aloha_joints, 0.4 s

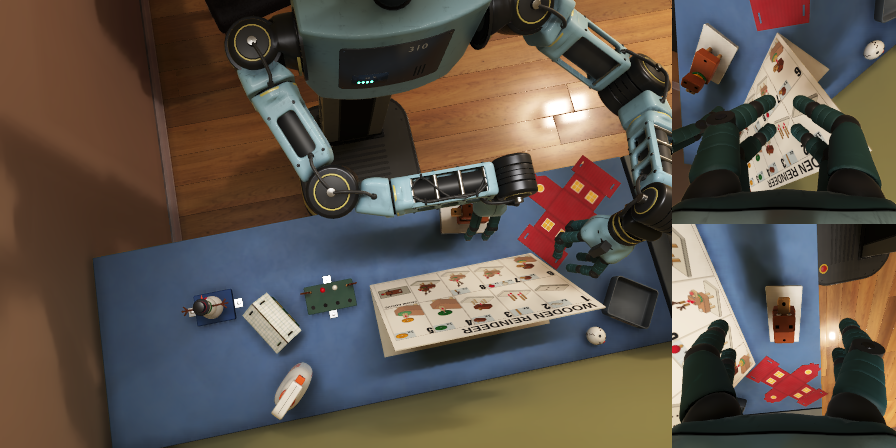R joints 76 -13 -80 76 74 -99 -83, 372 154 891, 0 0 -100, -98 18 0, 112, tips 18 -66 131, 19 66 131, -19 66 131, -19 -66 131. L joints 56 54 -35 98 -101 103 64, 515 285 971, 16 -22 -96, 86 51 3, 17, tips 18 17 131, 19 -16 131, -19 -17 131, -19 16 131. Torso joints 640. Base. Camera 529 -186 1869, -18 4 -98, 19 98 0
[0.982, 0.941, -0.613, 1.716, -1.765, 1.795, 1.111, 0.15, 0.018, 0.017, 0.131, 0.019, -0.016, 0.131, -0.019, -0.017, 0.131, -0.019, 0.016, 0.131, 1.335, -0.226, -1.398, 1.331, 1.286, -1.726, -1.452, 1.00, 0.018, -0.066, 0.131, 0.019, 0.066, 0.131, -0.019, 0.066, 0.131, -0.019, -0.066, 0.131, 0.640, 0.000, 0.000, 0.000]

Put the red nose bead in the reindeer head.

[0.981, 0.940, -0.615, 1.717, -1.766, 1.794, 1.112, 0.15, 0.018, 0.017, 0.131, 0.019, -0.016, 0.131, -0.019, -0.017, 0.131, -0.019, 0.017, 0.131, 1.322, -0.033, -1.397, 1.547, 1.289, -1.712, -1.351, 0.75, 0.018, -0.046, 0.131, 0.019, 0.049, 0.131, -0.019, 0.048, 0.131, -0.019, -0.048, 0.131, 0.641, 0.000, 0.000, 0.000]
